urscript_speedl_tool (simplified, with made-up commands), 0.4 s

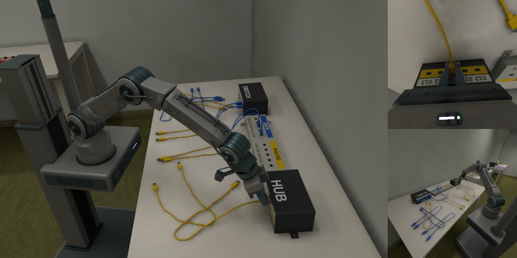R 157 764 760, 39 92 0, -1 0 100, 13. Base. Camera 816, -4 54 84, 100 8 0

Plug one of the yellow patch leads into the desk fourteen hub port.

speedl(in_tool([0.000, 0.002, -0.020, 0.00, 0.01, 0.00]), a=5)
rq_move(191)
set_base([0.000, 0.000, -0.002])
